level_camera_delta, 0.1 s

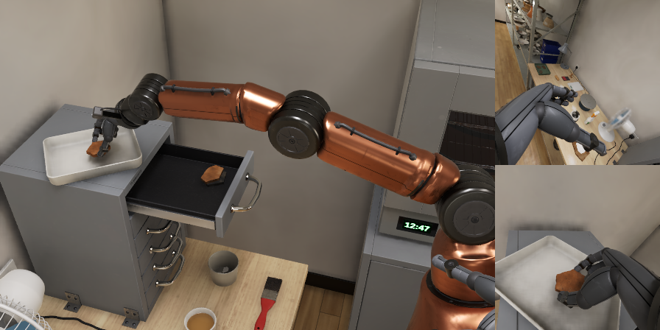R -331 706 939, -46 86 -22, -43 0 90, 28, tips 13 11 104, 12 66 105, 5 37 56, -9 35 49. L 175 447 331, -72 36 59, 52 -26 81, 81, tips 13 10 103, 18 -89 104, 3 -89 105, -11 -90 102. Camera 817, 0 63 78, 100 1 0

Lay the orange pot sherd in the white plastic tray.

R501505500500500500486t500506499i501494499m500500500r500500500 L500500500
